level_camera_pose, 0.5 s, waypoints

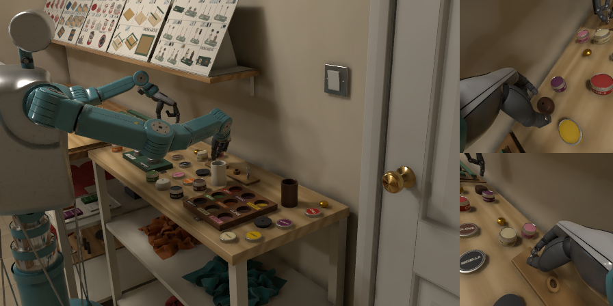R -78 616 1684, -34 92 20, 51 0 86, 0, tips 15 35 124, 16 57 126, 7 44 70. L -289 571 2013, 2 99 -15, -99 0 -14, 35, tips 14 -13 124, 15 -81 126, 6 -44 74. Base. Camera 656, -1 34 94, 100 4 0
R481654671466592520551500586000t500500500i500500500m500500500 L428643753502599485401500486035t500500500i500500500m500500500 B500500500

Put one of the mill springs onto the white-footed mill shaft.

R473646673466592520551500586000t501507498i500495499m500500497
